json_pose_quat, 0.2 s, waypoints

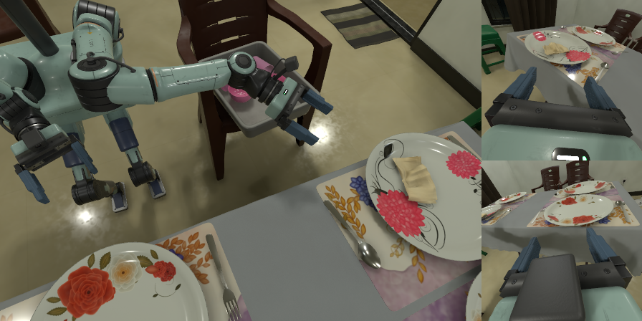R 367 35 830, 94 30 -17, 31 -95 0, 94. L 433 595 838, 74 61 -29, 64 -77 0, 94. Camera 715 265 1333, -45 21 -87, 38 92 2
{"right": {"position": [0.367, 0.035, 0.830], "rotation": [0.102, -0.757, -0.118, -0.635], "gripper": 0.094}, "left": {"position": [0.433, 0.595, 0.838], "rotation": [0.202, -0.757, -0.270, -0.559], "gripper": 0.094}}

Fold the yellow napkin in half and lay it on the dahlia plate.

{"done": true}
